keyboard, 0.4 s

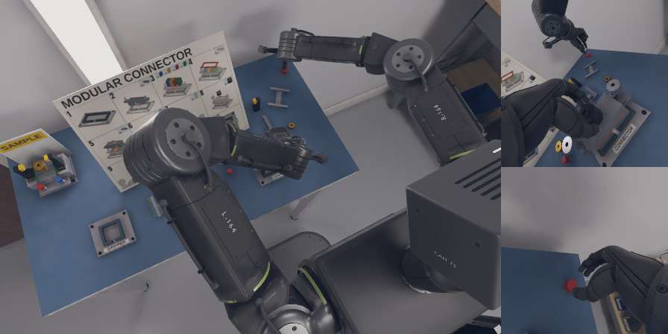R 149 817 672, 0 100 0, 29 0 96, 29, tips 13 19 105, 20 60 106, 6 60 105, -8 34 55, -18 33 50. L 110 764 340, 1 100 1, 16 1 -99, 41, tips 13 -12 104, 20 -66 105, 6 -66 105, -8 -34 54, -18 -33 50. Base. Camera 1711, 4 94 35, 100 -4 0

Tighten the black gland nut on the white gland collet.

L> q45 x8 thumb 0 -5 0 index 0 5 0 middle 0 5 0 ring 0 0 1
